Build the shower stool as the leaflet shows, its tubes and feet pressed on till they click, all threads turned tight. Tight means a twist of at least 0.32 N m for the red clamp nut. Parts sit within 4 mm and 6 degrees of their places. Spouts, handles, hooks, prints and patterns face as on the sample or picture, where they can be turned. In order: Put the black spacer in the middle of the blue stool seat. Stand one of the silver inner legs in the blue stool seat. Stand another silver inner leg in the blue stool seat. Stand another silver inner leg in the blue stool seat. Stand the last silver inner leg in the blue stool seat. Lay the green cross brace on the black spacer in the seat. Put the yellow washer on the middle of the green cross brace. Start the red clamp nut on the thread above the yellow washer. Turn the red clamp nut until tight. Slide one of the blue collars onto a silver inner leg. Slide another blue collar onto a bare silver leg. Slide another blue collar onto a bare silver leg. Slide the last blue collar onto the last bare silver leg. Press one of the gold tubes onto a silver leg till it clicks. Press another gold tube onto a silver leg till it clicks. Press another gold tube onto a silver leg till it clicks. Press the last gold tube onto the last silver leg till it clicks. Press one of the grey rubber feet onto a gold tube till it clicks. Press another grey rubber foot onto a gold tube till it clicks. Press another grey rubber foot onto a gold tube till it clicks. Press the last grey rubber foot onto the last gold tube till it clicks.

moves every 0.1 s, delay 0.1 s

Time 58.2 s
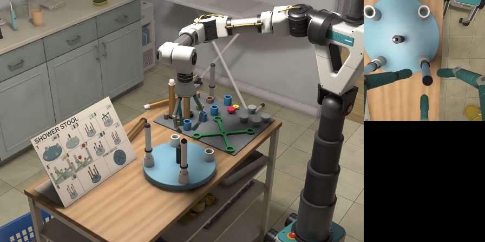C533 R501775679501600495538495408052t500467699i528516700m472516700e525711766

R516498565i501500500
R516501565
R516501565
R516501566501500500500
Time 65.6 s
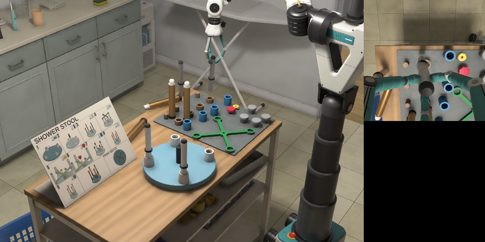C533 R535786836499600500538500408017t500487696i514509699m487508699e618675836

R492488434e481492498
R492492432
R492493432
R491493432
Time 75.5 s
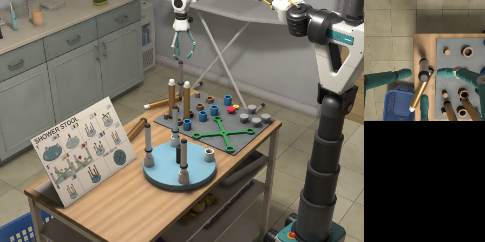C533 R496790857500600500538500408052t500467699i528516700m472516700e578686829

R500516496
R500525496
R500528497
R501527498
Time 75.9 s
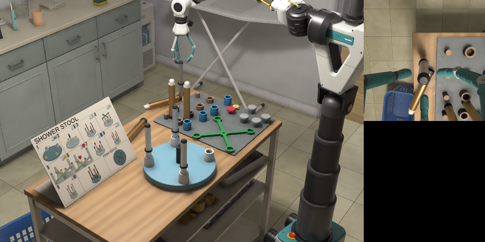C533 R495799856500600500538500408052t500467699i528516700m472516700e575689829

R502522498
R502514498
hold
hold
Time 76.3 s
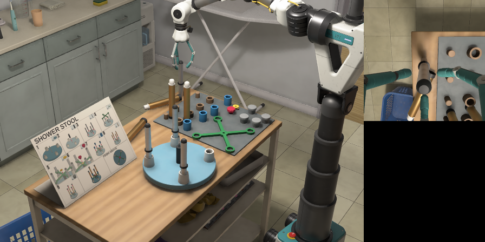C533 R495804857500600500538500408052t500467699i528516700m472516700e573692828

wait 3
R502498497
R502498496
hold
R502499496
hold
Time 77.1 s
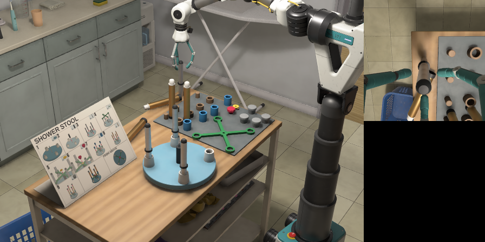C533 R495804856500600500538500408052t500467699i528516700m472516700e574692828

hold
R502498498
Rt500501500i498499500m502499500
Rt500507500i493496500m506496500
Rt500512500i489494500m511494500
Rt500512500i489494500m511494500
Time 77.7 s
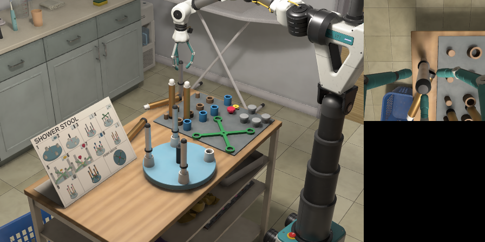C533 R495804856500600500538500408042t500472699i524514700m476514700e574692828

Rt500511500i491495500m509495500
Rt500508497i489494496m511494496
Rt500522491i472484487m527484487
Rt500534485i458475476m542476476
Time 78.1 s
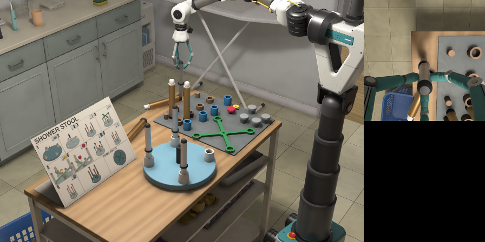C533 R495804856500600500538500408020t500483698i514509699m487508699e573692828

Rt500539482i452471470m547473471
Ri451470469m548472470
Rt500538482i451469468m548472469
hold
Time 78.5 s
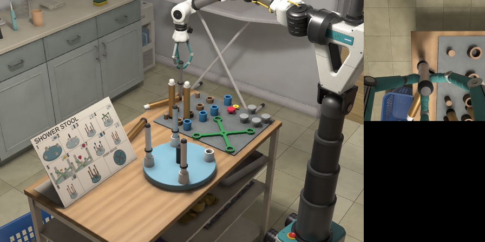C533 R495804856500600500538500408017t500485697i513509699m488508698e573692828

hold
R502488498
R503476497
R505461491e509488503
R509452483e515482505
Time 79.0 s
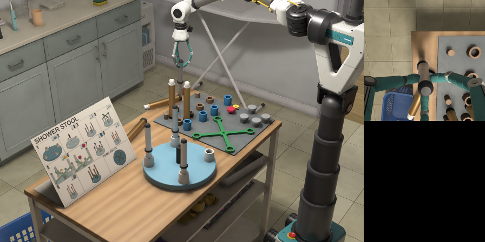C533 R495800856500600500539500408017t500485697i513509699m488508698e576688829

R516457466e522479507
R522469451e523477506
R527482439e523479505
R528488435e519482503
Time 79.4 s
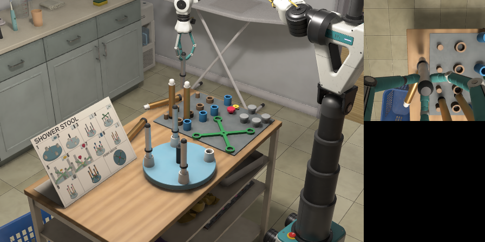C533 R502786842500600500538500408017t500485697i513509699m488508698e586679831

R528491434t500537483i452468467m548473469e515484501
R529493434e511486500
R529493434e508488499
R528493433e504489498
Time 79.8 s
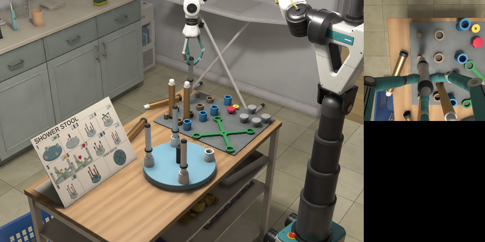C533 R510784822500600501538501408017t500485697i513509699m488508698e593672832

R526493433e499491497
R524493432e495494497
R522493432e489497496
R520493431e484499495
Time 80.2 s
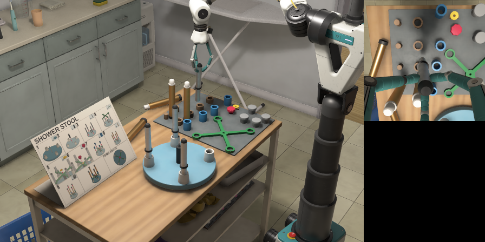C533 R520782797500600500538501408017t500485697i513509699m488508698e593668831

R517493430e477503494
R515493430e472507493
R512493430e466511491
R510494429e461518490
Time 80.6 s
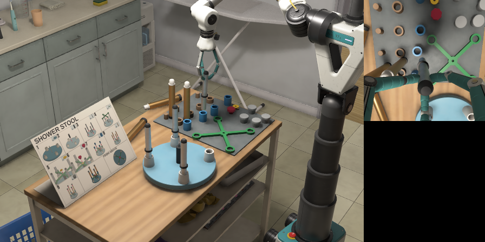C533 R525780773500600500538500408017t500485697i513509699m488508698e584669828

R507494428
R504493428
R502493429
R501493429
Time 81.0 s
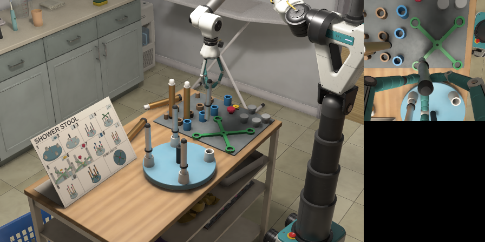C533 R527778752500600500538500408017t500485697i513509699m488508698e568678823

R500493429
R499493428
R499493428i451467466
R499494429
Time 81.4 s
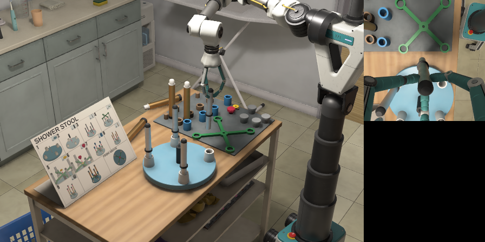C533 R526777728500600500538500408017t500485697i513509699m488508698e548694810

R500497433
R500502441
R502509458
R502515476
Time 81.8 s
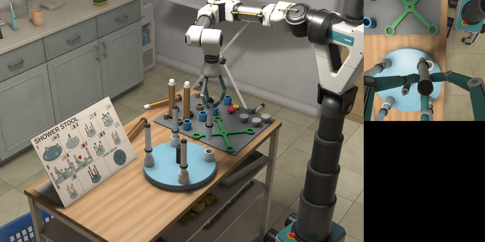C533 R526777706500600500538500408017t500485697i514508699m488508698e535709792

R502513491
hold
hold
hold
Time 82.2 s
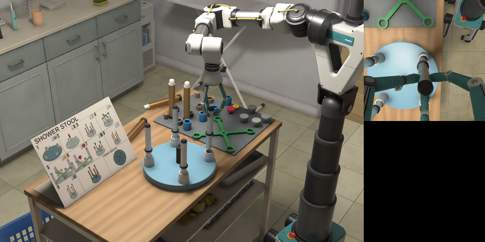C533 R526781702500600500538500408017t500485697i514508699m488508698e534711790

hold
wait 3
R502498501
Rt500536484
hold
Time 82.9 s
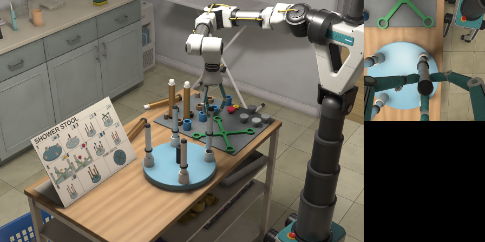C533 R526781702500600500538500408017t500485697i514508699m488508698e535711790

hold
R501499500
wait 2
R502502502499500499500
R502506503497500497500
R502510503
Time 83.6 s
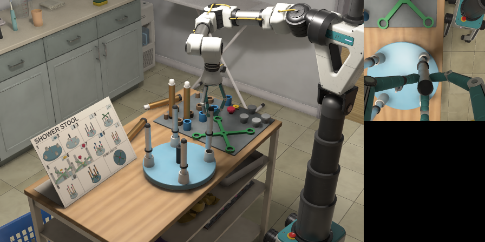C533 R526782703501600499538498408017t500485697i514508699m489508698e535711791

R501512502497500498500
R501516501
R501519500
R502521500
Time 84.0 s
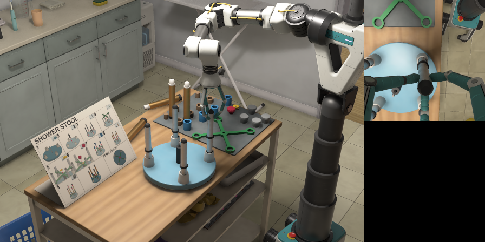C533 R526786703503600496538495408017t500485697i514508699m489508698e537711793

R502521500e501501501
R502519500
R502516500
R502514500
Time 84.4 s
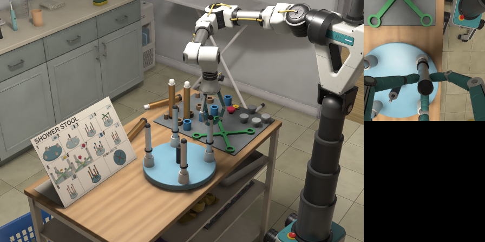C533 R526794703503600496538495408017t500485697i514508699m489508698e536712793

R502513500
R501511500
R501510500
R501510500t500539482i451471469m547472470
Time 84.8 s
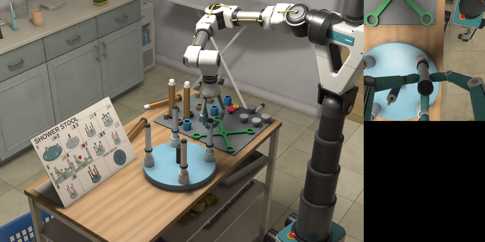C533 R526796703503600496538495408017t500485697i514508698m489508697e536712793

R501510500501500500500
hold
hold
hold
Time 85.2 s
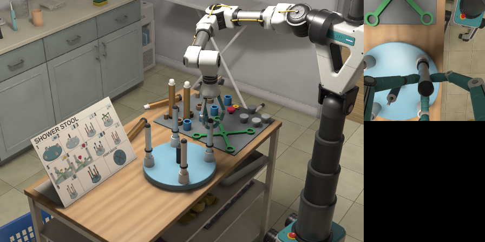C533 R526796703503600496538495408017t500486697i513509698m488508698e536713792

R502503501
R502498501
R502498501
hold
hold
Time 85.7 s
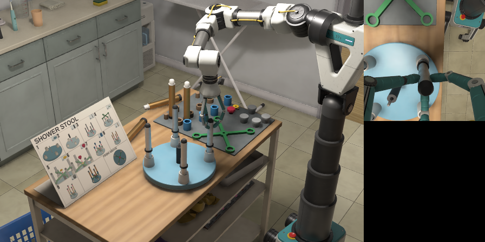C533 R526796703503600496538495408017t500486697i513509698m488508698e536712793

Rt500529488i461477479m537478480
Rt500510497i486492495m513492495
R502499499t500499500i501500500m500500501
Rt500499500i501500500m499500500
Rt500499500i501500500m499501500
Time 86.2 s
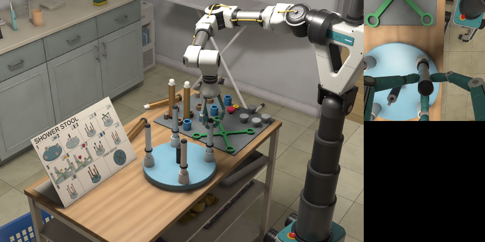C533 R526796703503600496538496408022t500483697i515510699m486509699e536712793

Rt500499500i501501500m499501499
Rt500494500i506503500m494503500
Rt500484501i512506500m488506500
Rt500484502i513506500m486507501
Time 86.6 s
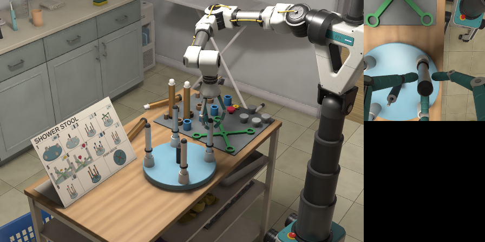C533 R526796703503600497538496408044t500471698i524515699m477514699e536713792

hold
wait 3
Rm499500500
R502497499
R502488499
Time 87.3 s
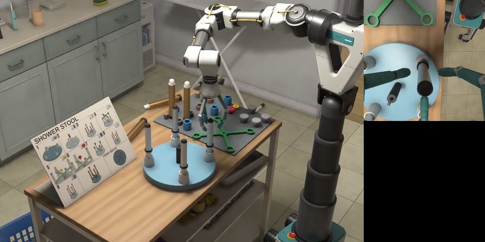C533 R526796703503600497538496408057t500465699i530518699m470517699e536712792

R501477500
R500466505500499500500
R499464514500497500500
R496482530500493501500
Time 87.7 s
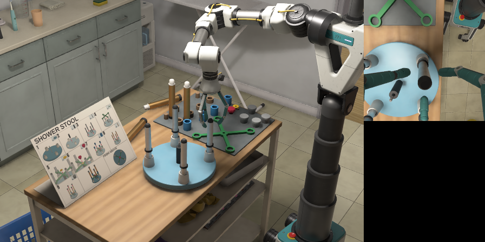C533 R526788704503600497539496408057t500465699i530518699m470517699e537709794

R493507545501490501500
R491526556501487501500
R491533560501486501500
R496535560501486501500
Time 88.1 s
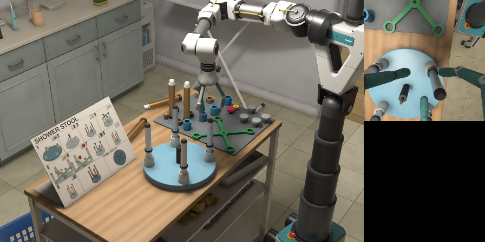C533 R522792721502600498552497414057t500465699i530518699m470517699e545700806

R504536559501486501500
R515537557501485501500
R525537554501485501500
R534536549501485501500
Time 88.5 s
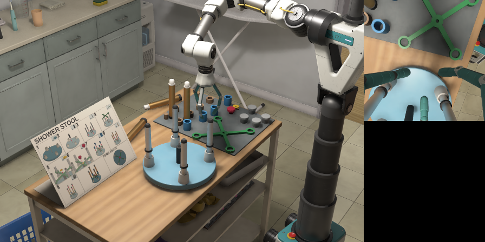C533 R524804739502600499564498423057t500465699i530518699m470517699e553689814

R541536545501486501500e518479513
R543538541500485501500e512486507
R541542536500485501500e505495503
R533548529500489501500
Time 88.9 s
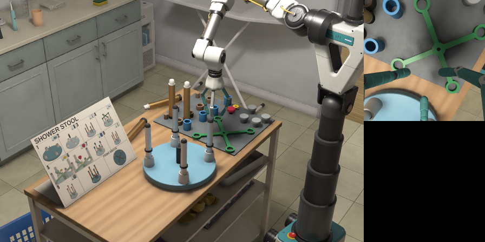C533 R536817755501600499576499435057t500465699i530518699m470517699e558684817

R524550520
R515544512
R509534505
R504520501
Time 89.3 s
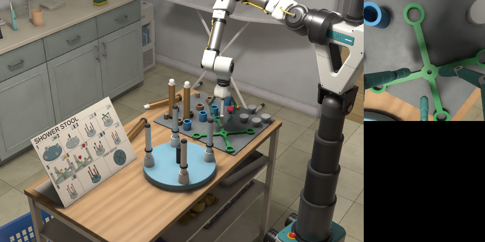C533 R544833762500600499581500441057t500465699i530518699m470517699e554690815

hold
hold
hold
hold
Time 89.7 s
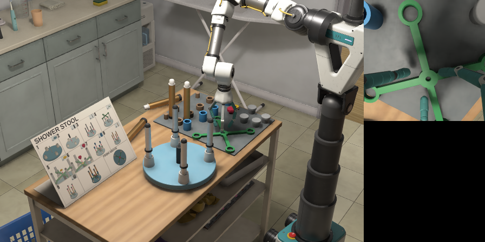C533 R544837762500600500581500441057t500465699i530518699m470517699e553692814

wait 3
R501499498
hold
R501499499
hold
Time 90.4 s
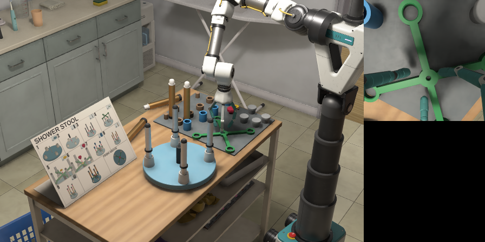C533 R544837762500600500581500441057t500465699i530518699m470517699e553692814

hold
R502506500
R503514500
R503518500
R502518500
